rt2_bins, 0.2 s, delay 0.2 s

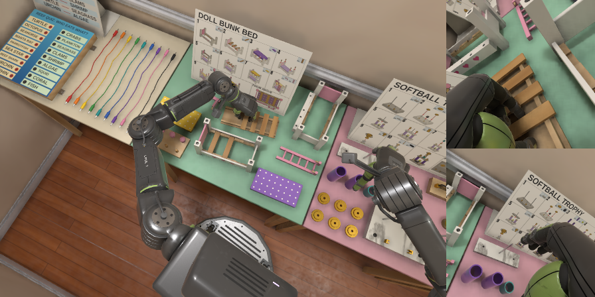R 477 -129 1090, 0 0 -100, 100 0 0, 96, tips 15 -12 123, 21 106 124, 4 106 125, -13 107 122, -28 104 102. L 530 278 781, 1 0 -100, -34 94 0, 15, tips 15 -25 124, 15 -68 125, 7 -43 74, -10 -40 66, -21 -39 60. Base. Camera 108 64 1829, 24 19 -95, 59 -80 -1

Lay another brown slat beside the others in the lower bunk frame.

0 128 128 128 128 128 128 0 128 128 128 128 128 128 128 128 128 128 128 128 128 128 128 128 128 128 128 128 128 237 128 128 128 129 129 128 128 128 128 128 128 128 128 128 128 128 128 128
